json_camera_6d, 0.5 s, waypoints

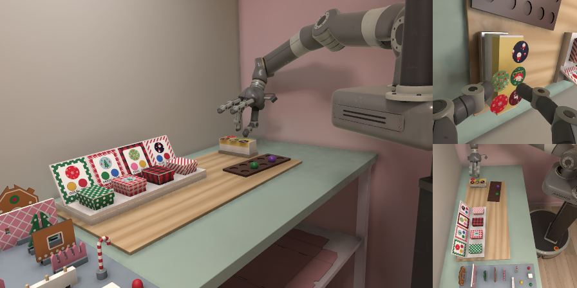R 102 -60 1348, -34 91 -24, -56 -40 -73, 30, tips 0 -27 176, 30 125 157, 0 26 178, -30 124 157. Base. Camera 371, -5 -97 -24
{"arm": {"position": [0.102, -0.060, 1.348], "rotation": [0.756, 0.110, -0.645, -0.561, -0.398, -0.726], "gripper": 0.030, "thumb": [0.000, -0.027, 0.176], "index": [0.030, 0.125, 0.157], "middle": [0.000, 0.026, 0.178], "ring": [-0.030, 0.124, 0.157]}, "base": [0.000, 0.000, 0.000]}

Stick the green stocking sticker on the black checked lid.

{"arm": {"position": [0.102, -0.042, 1.352], "rotation": [0.756, 0.109, -0.646, -0.562, -0.397, -0.725], "gripper": 0.030, "thumb": [0.000, -0.028, 0.176], "index": [0.030, 0.125, 0.157], "middle": [0.000, 0.026, 0.178], "ring": [-0.030, 0.124, 0.157]}, "base": [0.000, 0.000, 0.000]}
